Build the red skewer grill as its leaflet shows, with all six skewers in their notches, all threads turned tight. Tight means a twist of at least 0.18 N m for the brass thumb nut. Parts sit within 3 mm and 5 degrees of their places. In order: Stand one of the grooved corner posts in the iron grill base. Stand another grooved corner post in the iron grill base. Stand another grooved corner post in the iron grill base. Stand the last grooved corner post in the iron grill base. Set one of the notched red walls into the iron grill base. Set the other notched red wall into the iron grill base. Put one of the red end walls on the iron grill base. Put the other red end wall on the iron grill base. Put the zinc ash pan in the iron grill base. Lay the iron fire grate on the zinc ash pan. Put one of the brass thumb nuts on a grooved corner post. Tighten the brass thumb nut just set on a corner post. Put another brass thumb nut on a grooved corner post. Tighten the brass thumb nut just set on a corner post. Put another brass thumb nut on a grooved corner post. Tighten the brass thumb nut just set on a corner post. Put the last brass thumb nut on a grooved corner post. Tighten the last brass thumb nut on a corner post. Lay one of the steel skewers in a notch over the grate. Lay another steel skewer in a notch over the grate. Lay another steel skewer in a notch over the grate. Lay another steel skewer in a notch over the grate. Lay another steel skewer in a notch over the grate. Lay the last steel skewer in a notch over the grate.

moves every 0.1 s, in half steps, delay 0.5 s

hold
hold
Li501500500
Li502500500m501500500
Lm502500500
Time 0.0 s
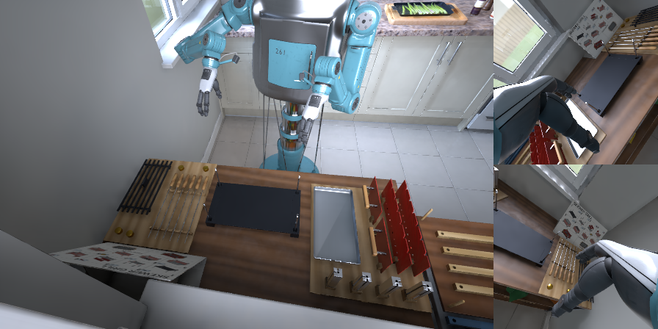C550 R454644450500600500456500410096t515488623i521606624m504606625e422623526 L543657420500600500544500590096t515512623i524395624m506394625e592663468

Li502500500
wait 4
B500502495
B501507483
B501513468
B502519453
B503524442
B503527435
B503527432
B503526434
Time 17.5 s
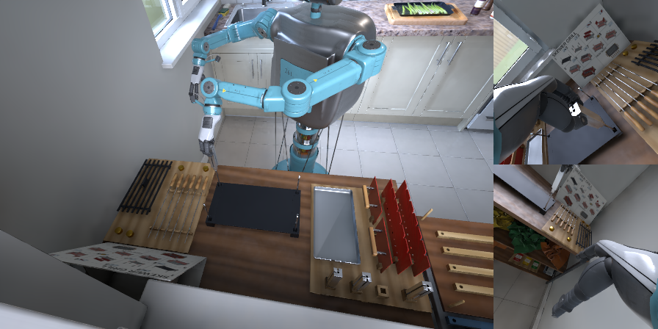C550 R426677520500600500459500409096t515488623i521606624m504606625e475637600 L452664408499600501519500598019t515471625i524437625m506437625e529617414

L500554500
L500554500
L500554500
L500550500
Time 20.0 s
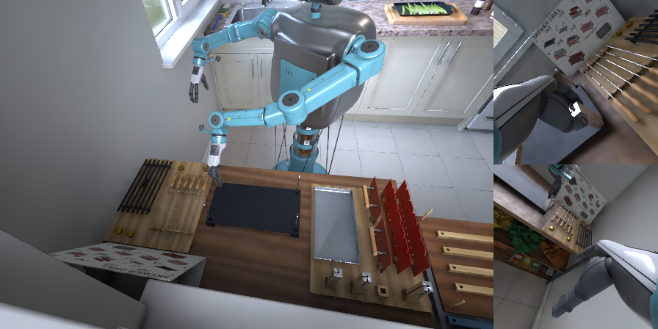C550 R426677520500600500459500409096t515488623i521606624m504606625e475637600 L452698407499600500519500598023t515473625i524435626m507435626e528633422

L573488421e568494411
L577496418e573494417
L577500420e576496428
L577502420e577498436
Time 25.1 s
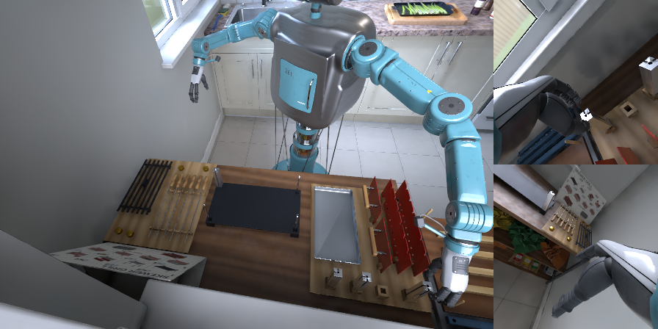C550 R426677520500600500459500409096t515488623i521606624m504606625e475637600 L611689294500600500517500599038t515480625i524427626m507426626e628618385

hold
Le501518506
Le501520506
Le499522506
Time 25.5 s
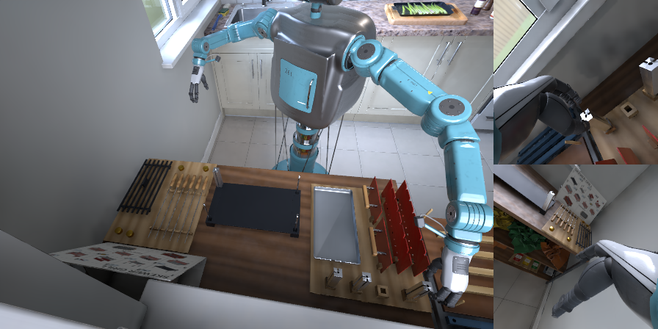C550 R426677520500600500459500409096t515488623i521606624m504606625e475637600 L611689294500600500517500599038t515480625i524427626m507426626e629620385

Le498520504
Le497522506
Le495526506
L498500500e493528505
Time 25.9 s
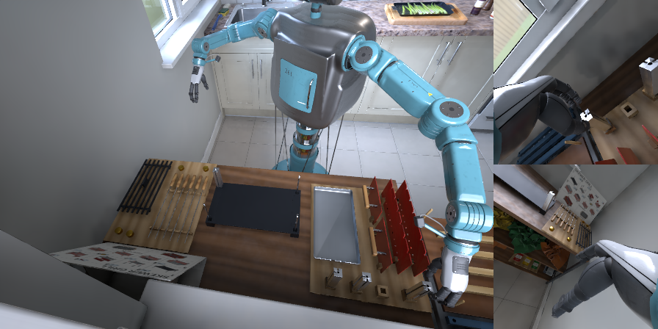C550 R426677520500600500459500409096t515488623i521606624m504606625e475637600 L611689294500600500517500599038t515480625i524427626m507426626e629623386

Le491528505
Le487530505
L500500500e485530504
Le483528504
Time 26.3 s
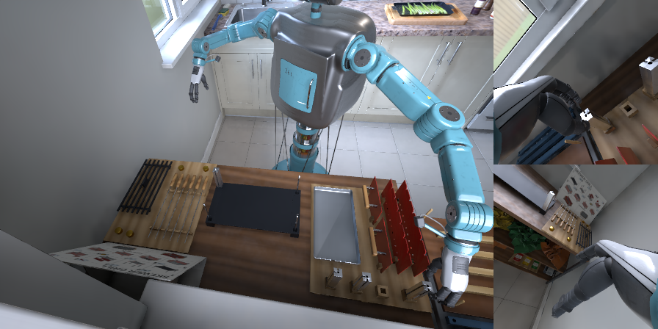C550 R426677520500600500459500409096t515488623i521606624m504606625e475637600 L611688294500600500517500599038t515480625i524427626m507426626e629627387

hold
L500500500
hold
hold
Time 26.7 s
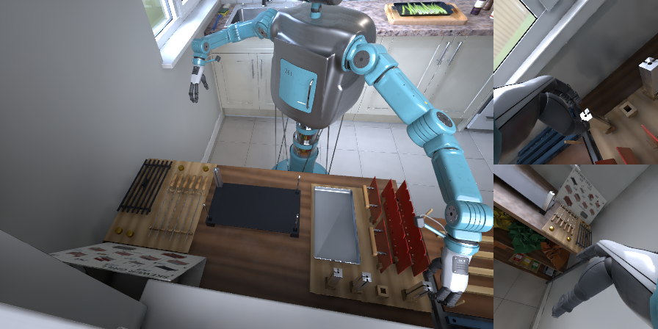C550 R426676520500600500459500409096t515488623i521606624m504606625e475637600 L611688294500600500517500599038t515480625i524427626m507426626e627633388

L500510502
L500520502
L500532502
L500538502t500495500i500504500m500504500
L498536502t500493500i500506500m500506500
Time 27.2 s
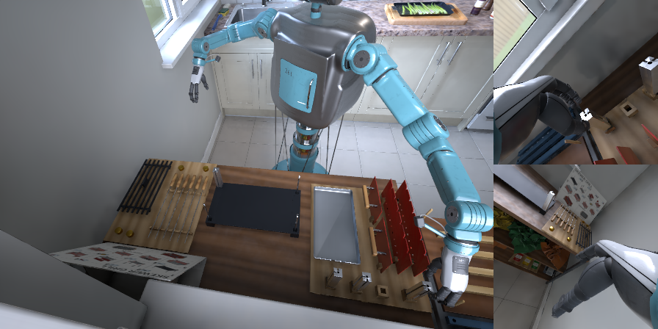C550 R426677520500600500459500409096t515488623i521606624m504606625e475637600 L611689294500600500517500599038t515480625i524427626m507426626e625637388

L500526502t500493500i500506500
L500514500t500494500i500506500m500506500
L500506500t500495500i500506500m500506500
Lt500495500i500506500m500506500
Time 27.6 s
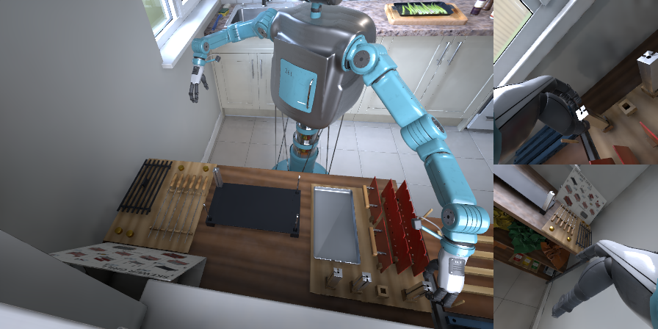C550 R426677520500600500459500409096t515488623i521606624m504606625e475637600 L611693294500600500517500599038t515480625i524427626m507426626e624638389

Lt500499499i500502499m499501499
Lt501491497i499504498m499503498
Lt501484495i498506498m499506497
Lt502480494i498508498m500508497
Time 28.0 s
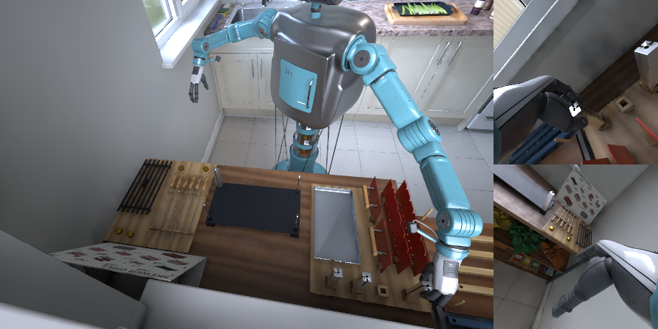C550 R426677520500600500459500409096t515488623i521606624m504606625e475637600 L611698294500600500517500599025t515472625i524433626m507433626e622640389

Lt502482495i499509498
Li499510497m500509497
hold
hold
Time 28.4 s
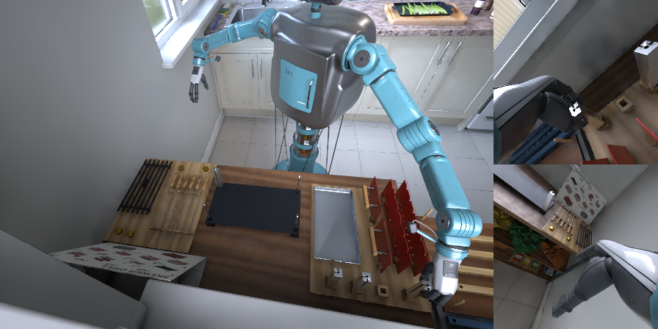C550 R426677520500600500459500409096t515488623i521606624m504606625e475637600 L611698294500600500517500599021t515472625i524436625m506435625e622640389

L500484500500502500500
L500468500
L502446500500506500500
L500430500500512500500
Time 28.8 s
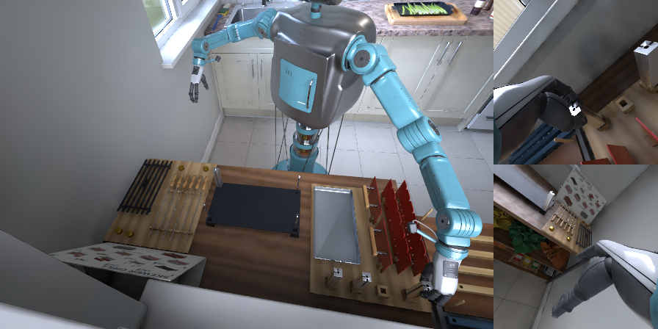C550 R426677520500600500459500409096t515488623i521606624m504606625e475637600 L611698294500600500517500599019t515470624i524436626m507436625e622640389

L500412500500520500500
L500402500500528500500
L498398502500534500500
L491400507500536500500
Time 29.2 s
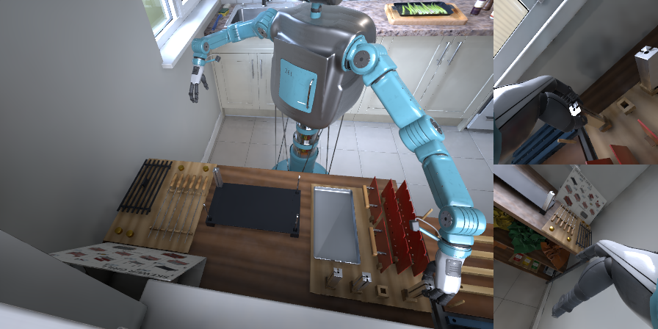C550 R426677519500600500459500409096t515488623i521606624m504606625e475637600 L611694294500600500518500598019t515470624i524436625m507436625e623640389

L476420518500536500500
L457442530500538500500
L435470543502538500500
L420488554502536502500
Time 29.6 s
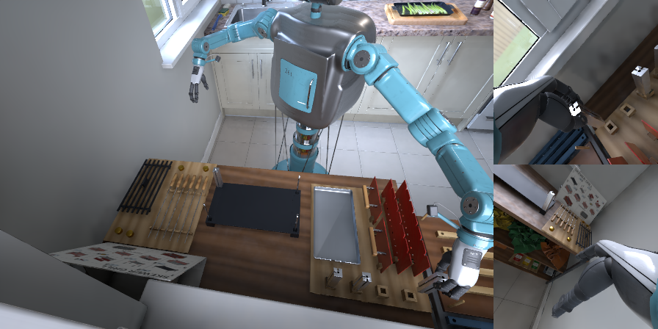C550 R426677520500600500459500409096t515488623i521606624m504606625e475637600 L611675294501600500534500594019t515470624i524436625m507436625e627633388

L411498559502538502500
L409500561500538500500
L407500563500538500500
L407502563502536502500
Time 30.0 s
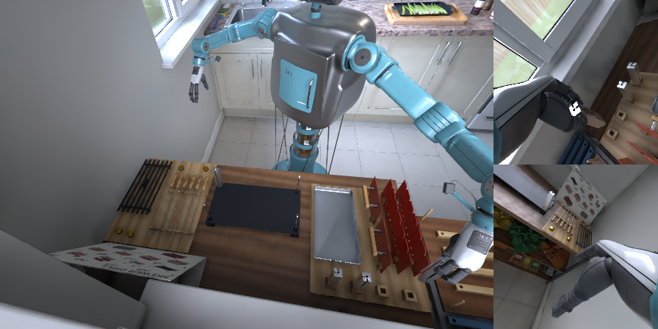C550 R426677520500600500459500409096t515488623i521606624m504606625e475637600 L606661298501600499556500583019t515470624i524436625m507436625e628626386

L409502561502536502500
L409500561502538502500
L409500561502538500500
L407500561502538500500
